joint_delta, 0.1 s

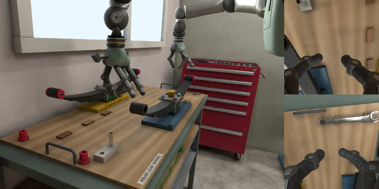R joints 111 57 -124 81 -77 13 -68, 551 -478 189, -1 -1 -100, -100 0 1, 24, tips 0 -21 145, 23 101 131, 0 20 146, -23 102 129. L joints 105 35 -116 93 -72 10 -48, 565 225 168, 0 1 -100, 97 -26 -1, 32, tips 0 26 145, 23 -103 129, 0 -24 146, -23 -103 129. Torso joints 804. Base. Camera 201 810 343, 40 -88 -26, -91 -42 5

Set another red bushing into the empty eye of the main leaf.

R500500500499501500499501t500500500i500502498m500500500r500500500 L500499500500500500501501t500501499i500500500m500500500r500500499 B492558500
